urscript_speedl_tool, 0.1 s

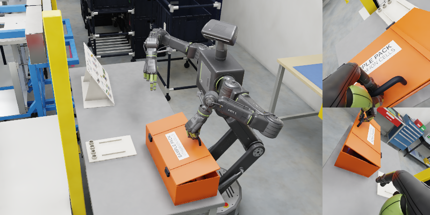R -12 1005 1766, 0 100 0, -1 0 -100, 96, tips 15 -12 123, 24 106 124, 7 106 126, -10 40 66, -22 39 60. L 201 1069 1367, 25 96 9, 92 -27 30, 0, tips 17 -41 124, 21 -50 125, 7 -46 122, -10 -43 56, -22 -42 51. Base. Camera 1257, 2 55 83, 100 -3 0

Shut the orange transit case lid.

speedl(in_tool([0.000, 0.000, 0.000, 0.00, 0.00, 0.00]), a=5) # right
rq_move(0) # right
set_thumb([0.000, 0.000, 0.000]) # right
set_index([0.000, 0.000, 0.000]) # right
set_middle([0.000, 0.000, 0.000]) # right
set_ring([0.000, 0.000, 0.000]) # right
set_little([0.000, 0.000, 0.000]) # right
speedl(in_tool([0.004, 0.005, 0.027, 0.00, 0.00, 0.00]), a=5) # left
rq_move(255) # left
set_thumb([0.000, 0.000, 0.000]) # left
set_index([0.000, 0.000, 0.000]) # left
set_middle([0.000, 0.000, 0.000]) # left
set_ring([0.000, 0.000, 0.000]) # left
set_little([0.000, 0.000, 0.000]) # left
set_base([0.000, 0.000, 0.00])
